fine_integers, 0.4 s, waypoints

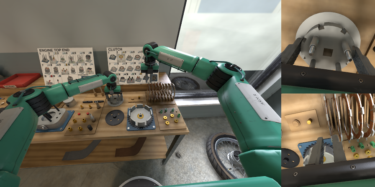R 702 -101 180, -1 0 -100, -2 -100 0, 17. L 700 163 13, 0 0 -100, 2 100 0, 98. Base. Camera 140 -6 547, 76 -5 -65, -7 -100 0
70168,-10098,17954,-31387,327,99,1732,70019,16296,1310,290,31381,-63,9770,0,0,0

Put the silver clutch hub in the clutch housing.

70748,-10334,17691,-31428,346,-48,1732,70071,16330,1097,281,31373,-77,8000,4,5,-2
